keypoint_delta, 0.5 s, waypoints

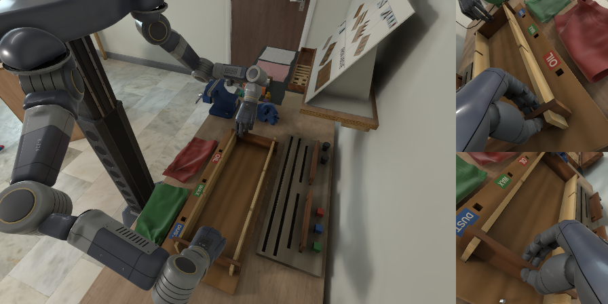R -55 639 217, 1 100 5, 35 -5 94, 4, tips 15 38 124, 24 56 125, 6 56 125, -10 43 55, -22 42 51. L 61 644 705, -2 100 -5, 35 5 93, 3, tips 14 -36 124, 23 -54 125, 5 -54 125, -10 -43 56, -22 -42 51. Base. Camera 720, 1 74 68, 100 -1 0

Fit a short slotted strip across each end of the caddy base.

R499500499503500506500500497t502519493i498490496m499490495r500500500l501498501 L501503500498499496502500505t499475490i497513494m500514492r500500500l501501501 B500500500
